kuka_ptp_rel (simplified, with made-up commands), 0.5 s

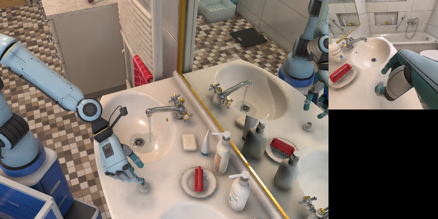R joints 90 -4 12 115 117 -22 -53, 208 -635 947, 25 -52 -82, -89 -46 2, 23, tips 18 27 147, 18 84 149, 8 52 88, -12 48 79, -25 46 71. Camera -301 -926 1822, 66 26 -71, 38 -93 0

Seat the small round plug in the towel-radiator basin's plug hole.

PTP_REL {A1 0.59, A2 -0.01, A3 1.49, A4 -0.06, A5 -2.44, A6 0.80, A7 3.41}
GRIP(27.9)
SET_thumb({thumb_x 0.1, thumb_y -2.4, thumb_z 0.8})
SET_index({index_x 0.3, index_y 3.6, index_z 1.1})
SET_middle({middle_x -0.2, middle_y 0.0, middle_z 0.9})
